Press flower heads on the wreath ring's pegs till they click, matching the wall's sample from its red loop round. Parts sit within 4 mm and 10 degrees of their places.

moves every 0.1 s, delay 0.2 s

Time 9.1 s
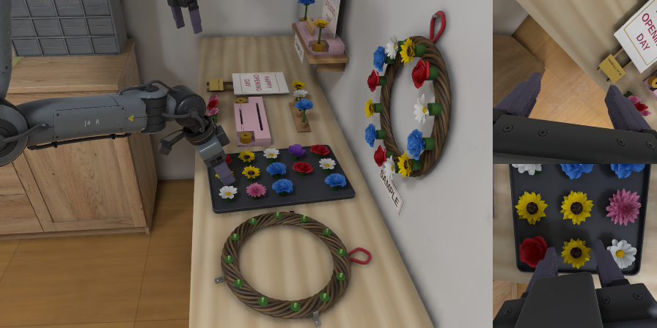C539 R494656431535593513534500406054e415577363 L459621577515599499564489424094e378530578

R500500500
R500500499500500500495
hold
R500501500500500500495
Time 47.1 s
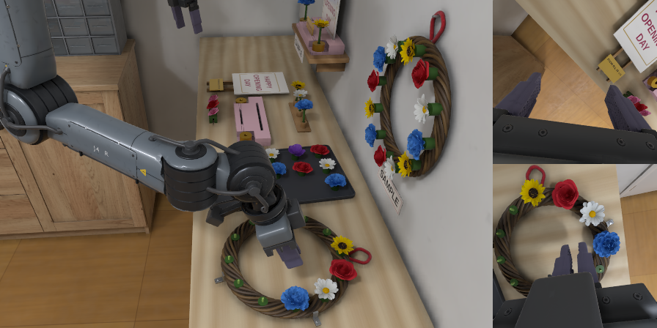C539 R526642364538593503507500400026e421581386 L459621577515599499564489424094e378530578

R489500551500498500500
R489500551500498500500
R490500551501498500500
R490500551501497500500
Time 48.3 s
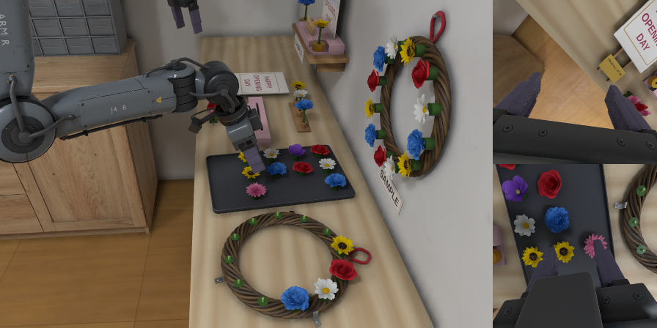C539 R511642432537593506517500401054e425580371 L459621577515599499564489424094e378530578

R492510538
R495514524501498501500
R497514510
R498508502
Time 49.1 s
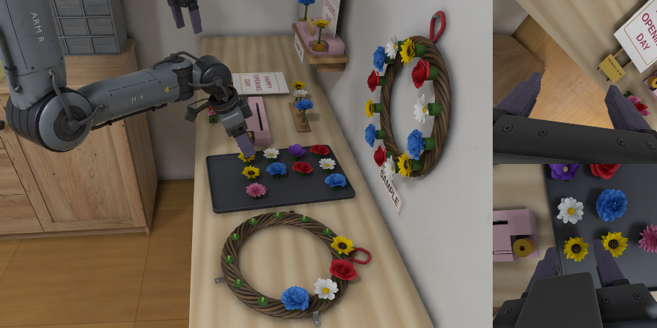C539 R507648449536593508520500402054e431582379 L459621577515599499564489424094e378530578

R500511501
R500519501
R499519501
R499514500500500500495
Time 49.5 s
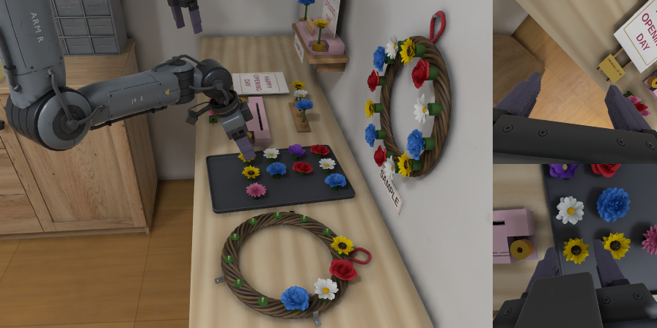C539 R507653449536593508520500402054e430582381 L459621577515599499564489424094e378530578

R500508500
R500504500
R501501500500500500495
R501500500500500500495
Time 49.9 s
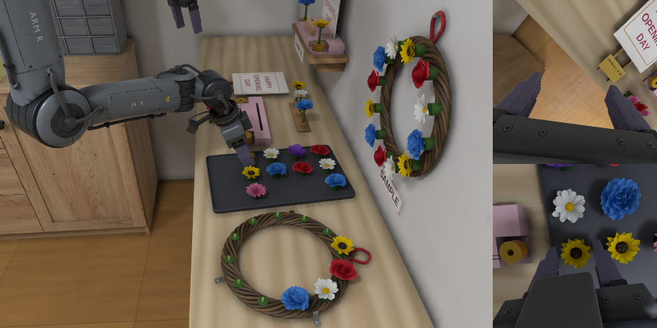C539 R507657450536593508520500402049e429582383 L459621577515599499564489424094e378530578

R500499500500500500495
R500500500500500500495
hold
R500500500500500499495
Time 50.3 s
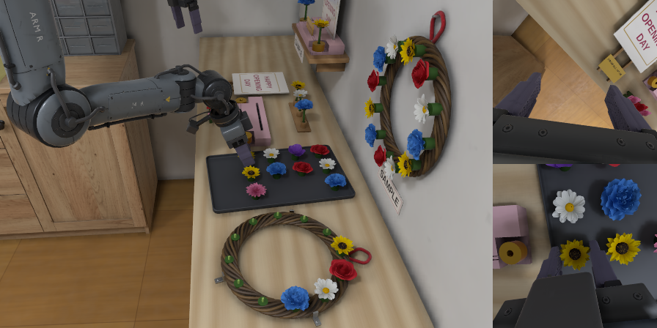C539 R507657449536593508520500402041e429582383 L459621577515599499564489424094e378530578

hold
R500500500500500500495
hold
R500498500500500500496
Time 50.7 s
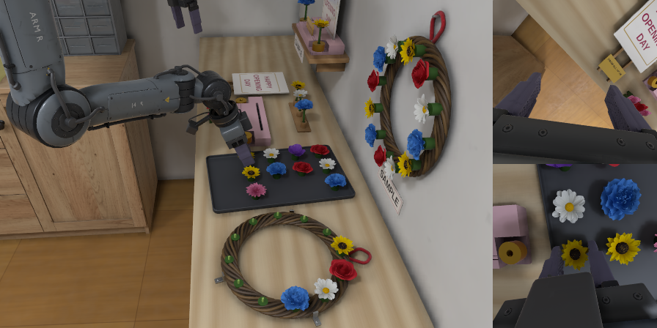C539 R507657449536593507520500402037e429582383 L459621577515599499564489424094e378530578

R500487499
R500476497500500500496
R501467488500501500505
R502465477
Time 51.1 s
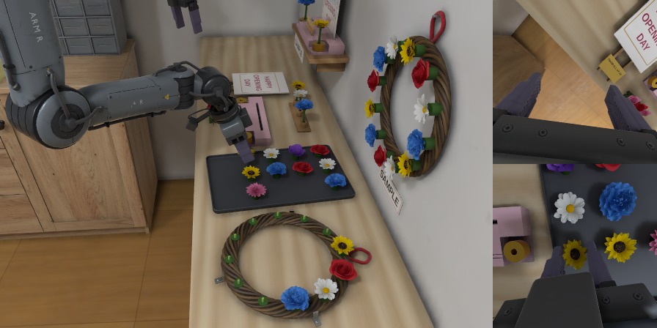C539 R507651449536593508520500402034e430582380 L459621577515599499564489424094e378530578

R502474464500501501505
R503487455
R503496451500501500505
R504499451500502499500
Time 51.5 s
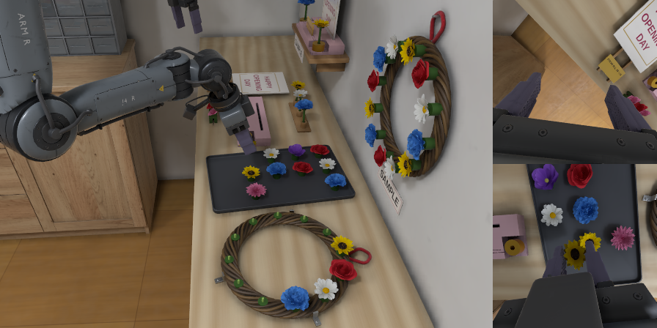C539 R508640434536593507519501402030e424580370 L459621577515599499564489424094e378530578

R504500451
R504500450499501500500
R504500450499501500500
R505500450
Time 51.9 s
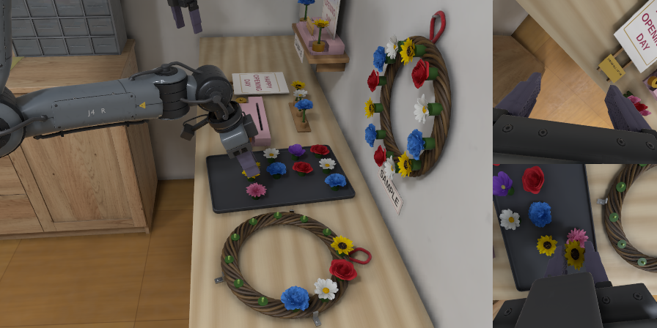C539 R510640412536593506517500401028e409577371 L459621577515599499564489424094e378530578

R504500450500502500500
R503501450e496501524
R504500450
R504500450499501500500
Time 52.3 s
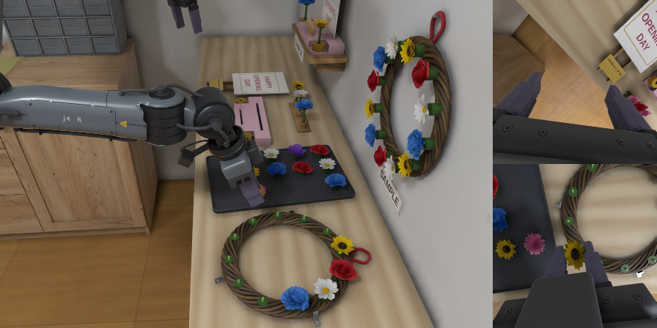C539 R511640390536593506515500401028e402576382 L459621577515599499564489424094e378530578

R503500450
R503500450500501500500
R504501450500502500500
R504503452
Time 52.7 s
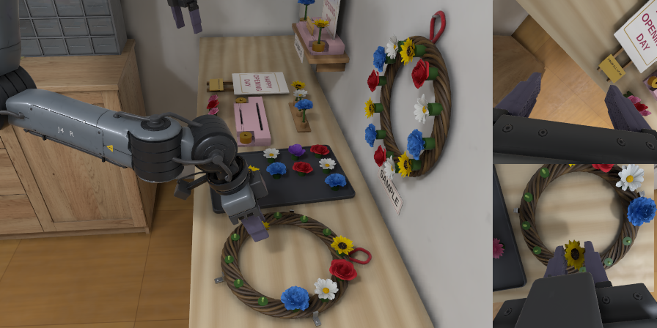C539 R513640368537593505514500401028e410579389 L459621577515599499564489424094e378530578

R503510458
R502516467500501500500
R501517481
R500515493
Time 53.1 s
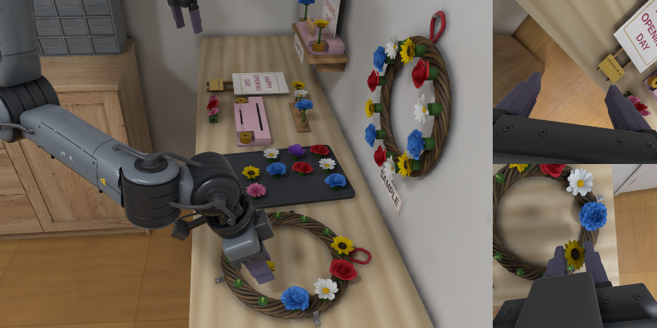C539 R514644349537593504512500401028e418581382 L459621577515599499564489424094e378530578

R500509499
hold
hold
hold
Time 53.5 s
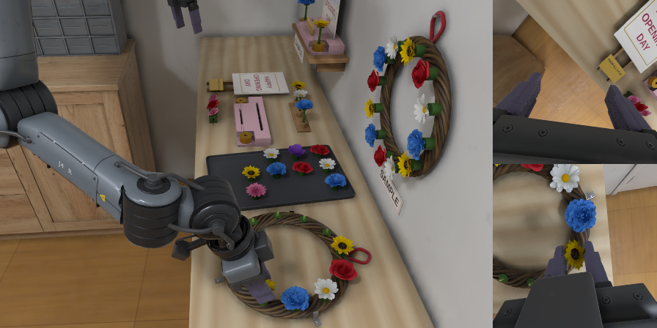C539 R514648347537593504511500401028e418581380 L459621577515599499564489424094e378530578

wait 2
R500505500
R500510500
R500509500
R500505500
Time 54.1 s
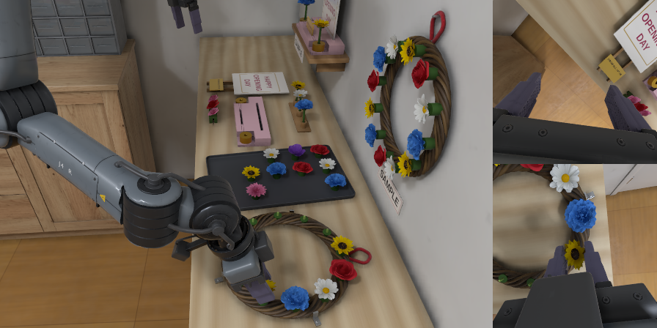C539 R514650347537593504512500401028e417581379 L459621577515599499564489424094e378530578

R500503500
hold
hold
R500500500500500500521
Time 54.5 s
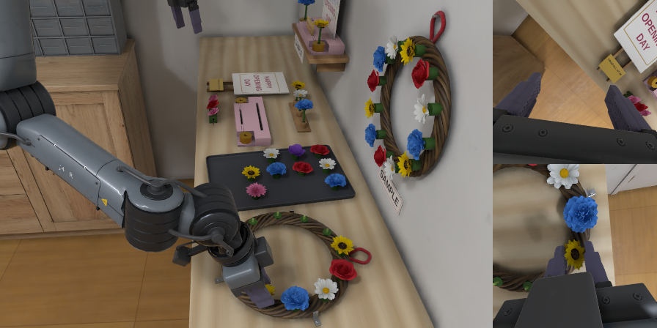C539 R514652347537593504512500401028e417580379 L459621577515599499564489424094e378530578

hold
hold
hold
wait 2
R501499501
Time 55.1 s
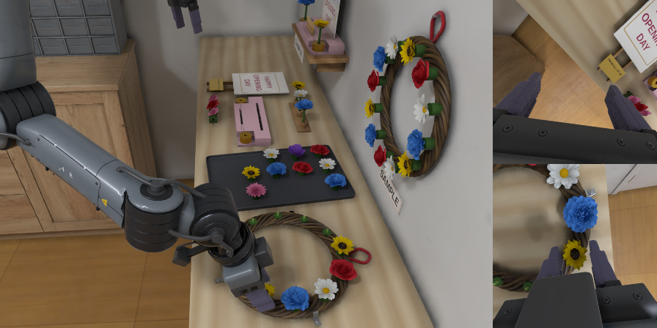C539 R514652347537593504512500401049e417580379 L459621577515599499564489424094e378530578

R503489501
R506481501500500500463
R505485500
R502493500
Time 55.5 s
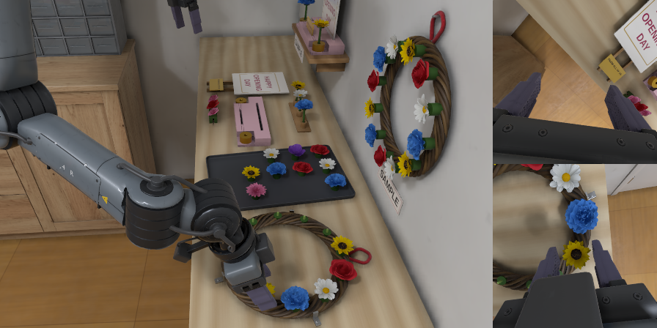C539 R516647348537593504511500401049e419581380 L459621577515599499564489424094e378530578

hold
hold
R500500500
hold
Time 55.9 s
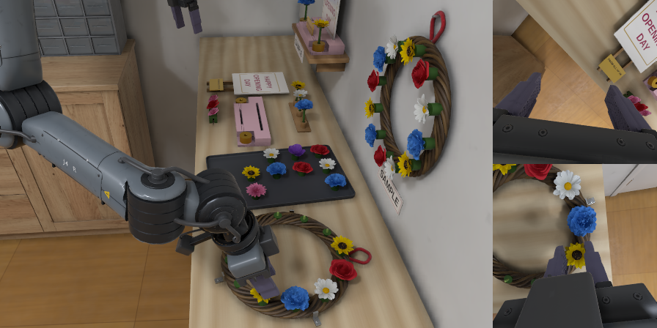C539 R516646348537593504511500401014e419581380 L459621577515599499564489424094e378530578

hold
hold
R500504500
R500508500
R499509500
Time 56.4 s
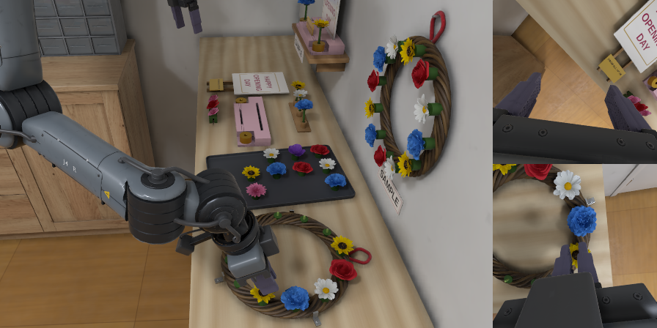C539 R516646348537593504512500401012e419581380 L459621577515599499564489424094e378530578

R499508500
R498508501
R497508501
hold
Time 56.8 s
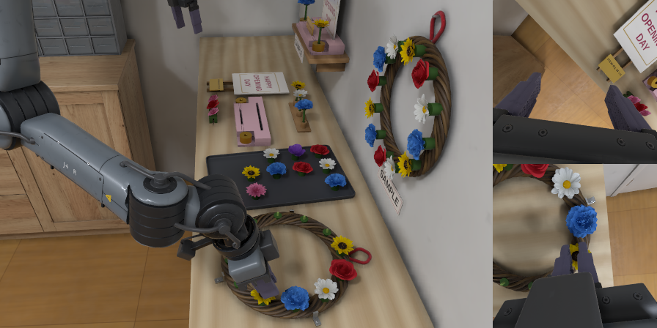C539 R516649348537593504512500401013e419581379 L459621577515599499564489424094e378530578

hold
R498495506
R499486514500500501539
R502484530
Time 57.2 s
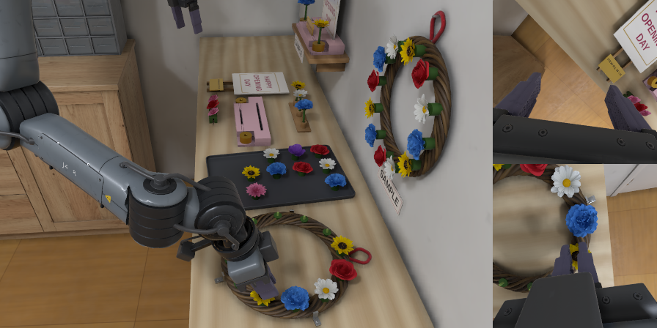C539 R516648349537593504512500401012e418581380 L459621577515599499564489424094e378530578

R504489544
R503496551500499500500
R503499551
R504499550
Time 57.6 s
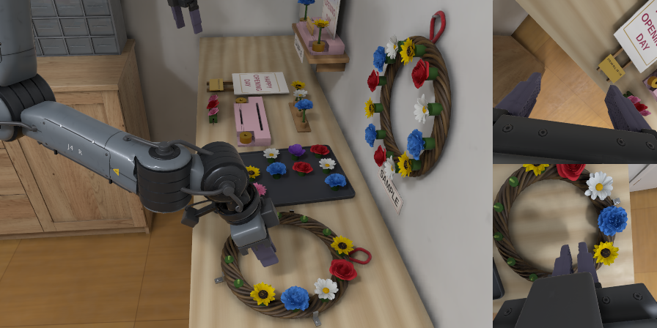C539 R517643366536593504512500401023e413580385 L459621577515599499564489424094e378530578

R504499550500499499500
R504500551
R503500551501499500500
R504500551
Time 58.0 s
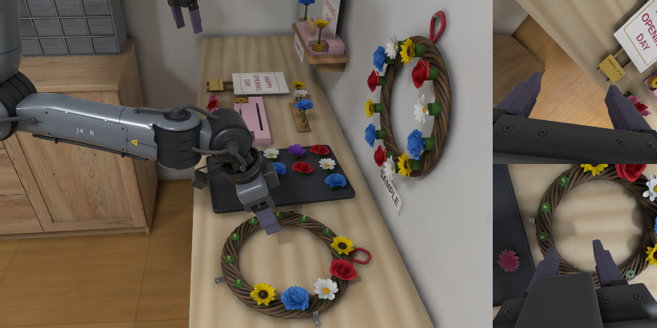C539 R519643389537593504513499401052e409579381 L459621577515599499564489424094e378530578

R504500551500499500500
R503500551
R503500551500499500500
R503500551
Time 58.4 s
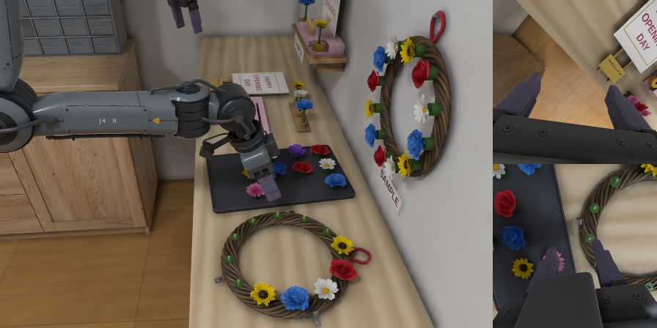C539 R520643411536593505514500401052e417580375 L459621577515599499564489424094e378530578

R504500551
R504500551501499500500
R503501550
R502503546500499500500
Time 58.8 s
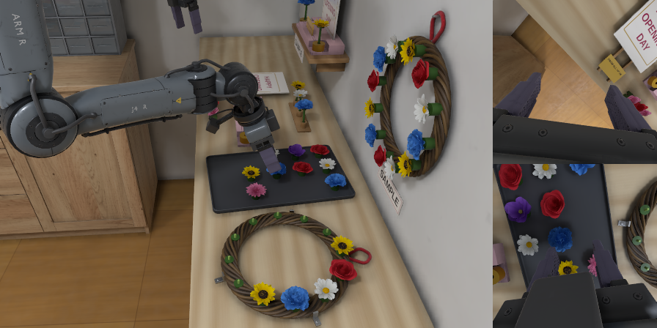C539 R522643434537593506516500401052e431582377 L459621577515599499564489424094e378530578

R503506539500499500500
R502510525
R500512512
R499508504
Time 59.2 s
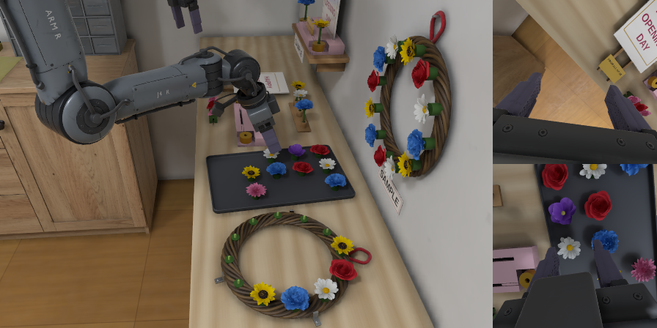C539 R523646451537593506516500401052e440582386 L459621577515599499564489424094e378530578

hold
hold
hold
R500511501
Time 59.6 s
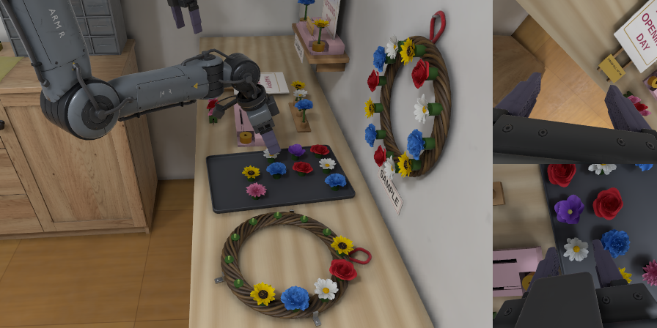C539 R523648452537593506517500401052e440582388 L459621577515599499564489424094e378530578

R500521502
R500520502
R500514500500499500495
R500508499
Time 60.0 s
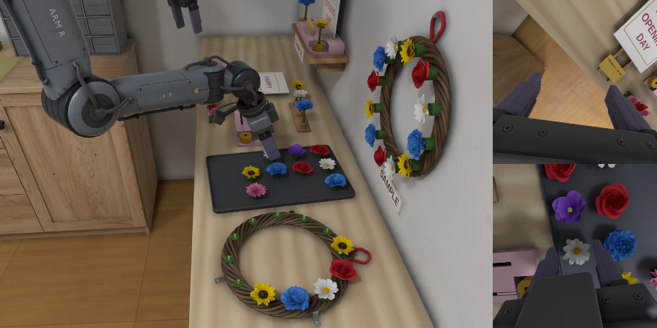C539 R523655453536593506517500401052e439582390 L459621577515599499564489424094e378530578

hold
R500501500
R500501500500500500495
R500500500
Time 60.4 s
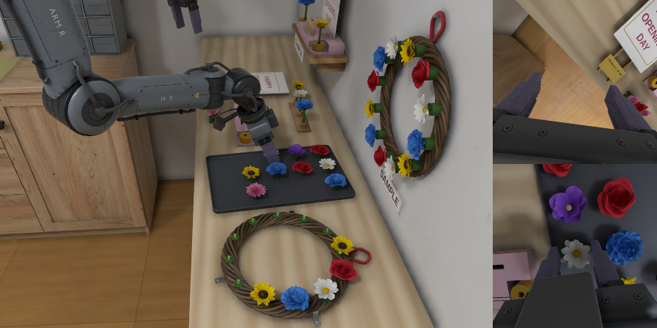C539 R523657452536593506517500402047e439582391 L459621577515599499564489424094e378530578

R500500500500500500495
hold
hold
R500500500500500500495
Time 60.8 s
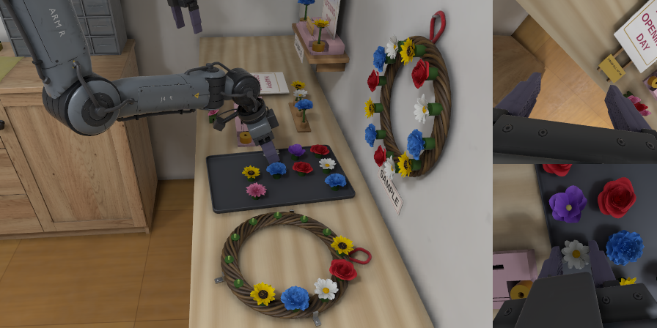C539 R523657452536593506517500402039e439582391 L459621577515599499564489424094e378530578

hold
R500500500500500500495
R500498500
R500487499500501500496
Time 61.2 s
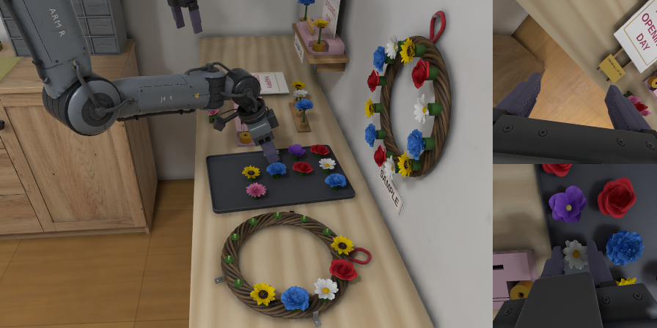C539 R523657452536593506517500402034e439582391 L459621577515599499564489424094e378530578

R499475497
R498466487500501500496
R496464474500501500505
R492475461500501500500
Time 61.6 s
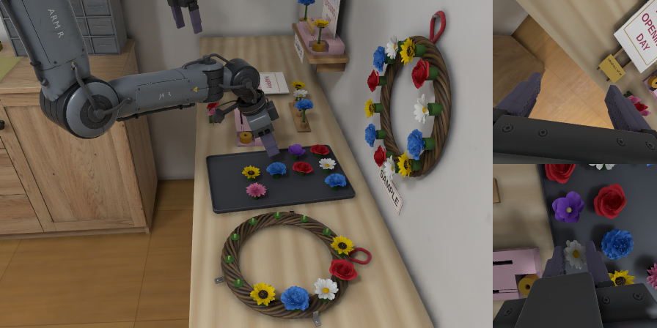C539 R523647450537593506516500401031e439582386 L459621577515599499564489424094e378530578

R490488452500501500506
R489497449500501500500
R490500448499502500500
R490500449
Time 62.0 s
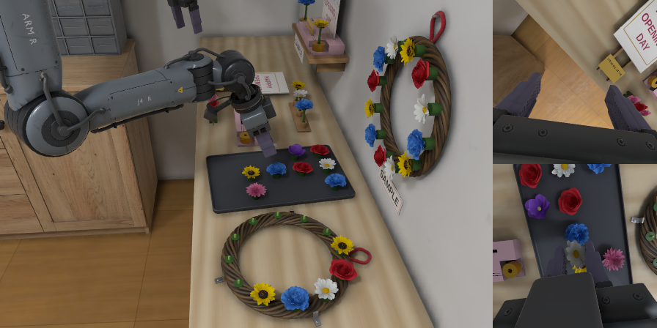C539 R518640430536593506515501401029e427581374 L459621577515599499564489424094e378530578

R490500449500501500500
R490501448500501500500
R490500448500502500500
R490500449
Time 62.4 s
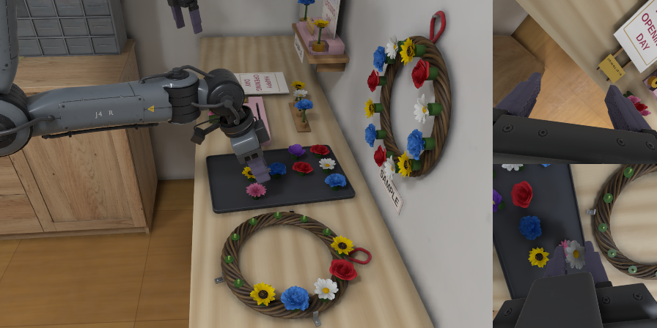C539 R514640407536593505513500401029e409578374 L459621577515599499564489424094e378530578

R490501448500501500500
R490500448500502500500e490497521
R490500448e497499505
R490501448499501500500e503501499
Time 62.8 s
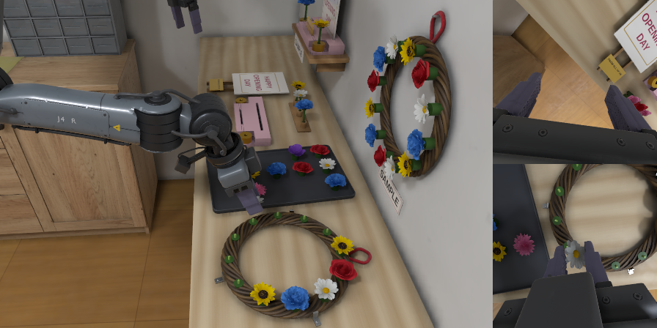C539 R509640384537593504510501401029e400576385 L459621577515599499564489424094e378530578

R489503449e507503500
R491510458500501500500
R493516466500502500500
R496517480
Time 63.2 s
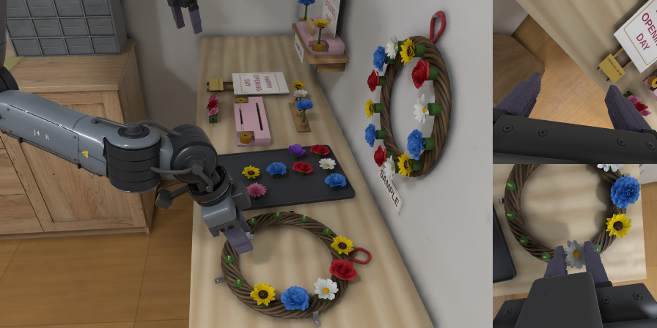C539 R505642362537593503509500400029e402576384 L459621577515599499564489424094e378530578

R499516492
R500510499
hold
hold
